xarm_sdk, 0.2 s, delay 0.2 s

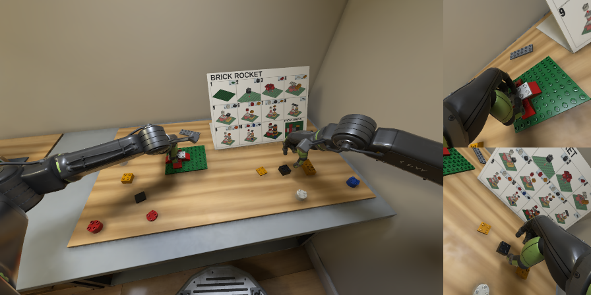R 457 -253 96, 0 1 -100, 96 29 1, 27, tips 15 17 124, 15 76 126, 7 43 74, -10 40 66, -21 39 60. L 527 160 37, 2 0 -100, -99 -14 -2, 3, tips 18 -33 104, 19 -57 102, 6 -44 63, -10 -42 57, -22 -41 51. Base. Head -2 46. Camera 98 -5 524, 70 -2 -72, -3 -100 0
right.set_servo_cartesian([456.6, -252.8, 95.6, 179.6, -0.5, 106.8])
right.set_gripper_position(243)
right.move_thumb(14.7, 17.3, 124.3)
right.move_index(14.8, 76.1, 125.6)
right.move_middle(6.6, 43.3, 73.8)
right.move_ring(-9.5, 39.8, 65.9)
right.move_little(-21.1, 39.1, 59.8)
left.set_servo_cartesian([526.6, 160.0, 37.4, -178.7, -0.4, -82.1])
left.set_gripper_position(27)
left.move_thumb(18.4, -32.8, 104.5)
left.move_index(19.3, -57.2, 101.9)
left.move_middle(6.3, -44.5, 63.4)
left.move_ring(-9.9, -42.0, 56.6)
left.move_little(-21.9, -41.3, 51.5)
base.move(0.0, 0.0, 0.0)
head.move(-1.9, 45.9)

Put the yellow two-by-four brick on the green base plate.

right.set_servo_cartesian([459.7, -252.5, 95.6, 179.8, -0.4, 106.6])
right.set_gripper_position(289)
right.move_thumb(14.7, 11.3, 124.3)
right.move_index(14.8, 82.1, 125.6)
right.move_middle(6.6, 43.4, 73.8)
right.move_ring(-9.6, 40.1, 65.6)
right.move_little(-21.0, 38.9, 59.4)
left.set_servo_cartesian([528.9, 160.3, 49.8, -180.4, 0.2, -82.0])
left.set_gripper_position(114)
left.move_thumb(16.9, -26.2, 106.4)
left.move_index(16.9, -68.3, 107.5)
left.move_middle(6.3, -44.0, 72.8)
left.move_ring(-9.9, -41.0, 62.6)
left.move_little(-22.0, -40.3, 56.6)
